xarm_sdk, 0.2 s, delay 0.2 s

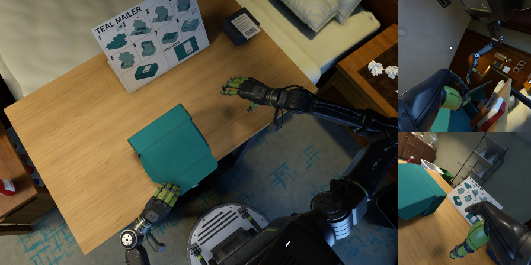R 484 -272 197, 34 17 -93, 83 41 38, 96, tips 15 -12 123, 21 104 125, 4 106 125, -12 107 122, -29 104 102. L 367 75 92, 39 -87 -31, 17 40 -90, 0, tips 15 -39 124, 21 -53 125, 5 -54 125, -13 -51 121, -28 -51 110. Base. Camera 225 81 1125, 25 -18 -95, -58 -81 1
right.set_servo_cartesian([483.8, -271.7, 196.6, 157.8, -0.4, 116.2])
right.set_gripper_position(850)
right.move_thumb(15.2, -12.1, 122.7)
right.move_index(20.7, 104.4, 124.6)
right.move_middle(3.9, 106.0, 125.2)
right.move_ring(-12.0, 106.9, 121.7)
right.move_little(-28.5, 104.3, 102.3)
left.set_servo_cartesian([366.6, 75.1, 92.1, -109.2, 17.4, -161.8])
left.set_gripper_position(0)
left.move_thumb(14.8, -38.6, 123.7)
left.move_index(21.1, -52.9, 125.3)
left.move_middle(4.6, -53.5, 124.6)
left.move_ring(-12.6, -50.7, 120.6)
left.move_little(-27.6, -50.9, 109.5)
base.move(0.0, 0.0, 0.0)

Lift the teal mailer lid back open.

right.move_thumb(15.3, -12.9, 123.0)
right.move_index(20.8, 106.2, 124.4)
right.move_middle(3.9, 106.2, 125.2)
right.move_ring(-12.0, 107.1, 121.7)
right.move_little(-28.5, 104.5, 102.4)
left.set_servo_cartesian([366.7, 75.4, 91.6, -109.8, 17.3, -161.8])
left.move_thumb(18.5, -63.6, 113.3)
left.move_index(19.2, -32.2, 114.6)
left.move_middle(4.7, -52.1, 124.2)
left.move_ring(-11.8, -46.2, 118.4)
left.move_little(-27.6, -50.8, 109.5)
